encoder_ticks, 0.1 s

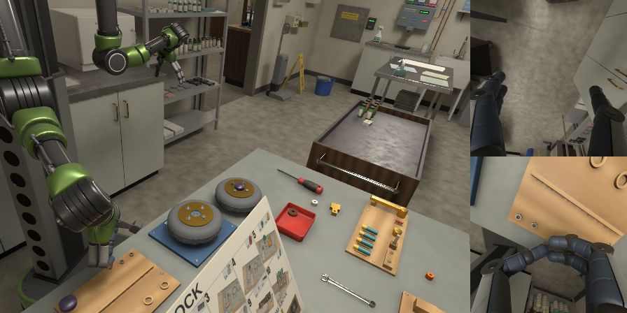R joints 34 14 69 27 -113 44, 444 -413 50, 0 0 -100, 27 -96 0, 0, tips 0 -9 129, 12 9 131, -12 5 129. L joints 63 -8 118 -43 -111 -86, 166 549 194, 4 13 -99, -98 17 -1, 126, tips 0 75 145, 12 -74 147, -12 -74 147. Torso joints 845. Base. Camera 781 -837 648, -14 85 -50, 97 23 12
2439,2206,2836,2352,758,2546,0,0,-9,129,12,9,131,-12,5,129,2764,1962,3394,1562,790,1073,126,0,75,145,12,-74,147,-12,-74,147,845,0,0,2048

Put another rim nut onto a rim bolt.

2435,2155,2930,2324,765,2478,0,0,-7,128,12,5,129,-12,5,129,2766,1962,3394,1562,790,1072,126,0,75,145,12,-74,147,-12,-74,147,845,0,0,2048
